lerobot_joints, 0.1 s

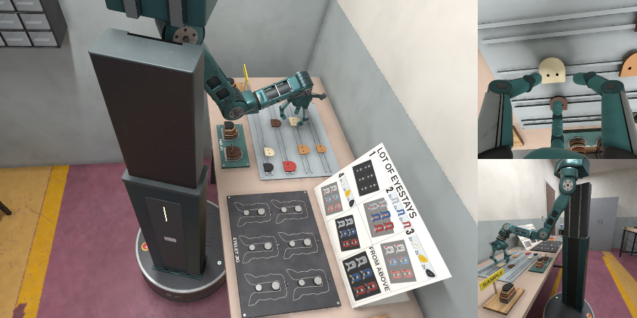R joints 58 23 84 26 -76 139, 368 -381 48, -1 1 -100, -96 29 1, 59, tips 0 -38 153, 33 19 152, -33 19 153. Torso joints 776. Base. Camera -618 -240 979, 60 4 -80, 19 -98 10
{"j1.pos": 58.4, "j2.pos": 22.5, "j3.pos": 83.5, "j4.pos": 25.8, "j5.pos": -76.0, "j6.pos": 139.1, "grip.pos": 40, "thumb_x.pos": 0.0, "thumb_y.pos": -37.7, "thumb_z.pos": 152.5, "index_x.pos": 32.8, "index_y.pos": 18.9, "index_z.pos": 152.2, "middle_x.pos": -32.6, "middle_y.pos": 18.8, "middle_z.pos": 152.6, "t1.pos": 776.1, "forward.pos": 0.0, "left.pos": 0.0, "turn_left.pos": 0.0}

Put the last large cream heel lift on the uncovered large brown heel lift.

{"j1.pos": 58.1, "j2.pos": 25.1, "j3.pos": 76.7, "j4.pos": 26.3, "j5.pos": -71.4, "j6.pos": 137.2, "grip.pos": 40, "thumb_x.pos": 0.0, "thumb_y.pos": -38.8, "thumb_z.pos": 152.6, "index_x.pos": 32.0, "index_y.pos": 18.4, "index_z.pos": 152.4, "middle_x.pos": -32.8, "middle_y.pos": 19.3, "middle_z.pos": 152.1, "t1.pos": 776.1, "forward.pos": 0.0, "left.pos": 0.0, "turn_left.pos": 0.0}
